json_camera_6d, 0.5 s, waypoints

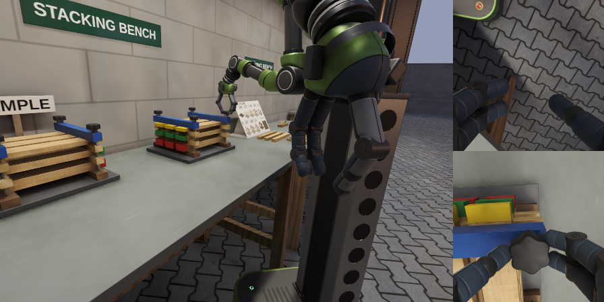R -2 -206 1228, -1 96 28, 83 16 -53, 30, tips 0 -24 145, 12 23 146, -12 24 147. L 116 24 276, -4 96 28, 26 28 -92, 37, tips 0 28 145, 12 -26 146, -12 -27 147. Base. Camera 354, 4 -96 -28
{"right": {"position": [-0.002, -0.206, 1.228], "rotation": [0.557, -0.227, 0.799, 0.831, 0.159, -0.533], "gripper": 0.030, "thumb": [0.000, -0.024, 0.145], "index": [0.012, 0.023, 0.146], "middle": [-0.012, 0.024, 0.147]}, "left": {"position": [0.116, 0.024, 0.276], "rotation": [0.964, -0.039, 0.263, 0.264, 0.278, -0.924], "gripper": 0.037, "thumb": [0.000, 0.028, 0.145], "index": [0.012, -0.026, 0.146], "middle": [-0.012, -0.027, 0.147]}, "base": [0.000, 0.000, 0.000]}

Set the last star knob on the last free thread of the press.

{"right": {"position": [-0.002, -0.208, 1.228], "rotation": [0.560, -0.226, 0.797, 0.828, 0.160, -0.537], "gripper": 0.034, "thumb": [0.000, -0.027, 0.145], "index": [0.012, 0.025, 0.146], "middle": [-0.012, 0.026, 0.147]}, "left": {"position": [0.116, 0.024, 0.276], "rotation": [0.964, -0.039, 0.264, 0.264, 0.278, -0.924], "gripper": 0.038, "thumb": [0.000, 0.028, 0.145], "index": [0.012, -0.026, 0.146], "middle": [-0.012, -0.026, 0.146]}, "base": [0.000, 0.000, 0.000]}
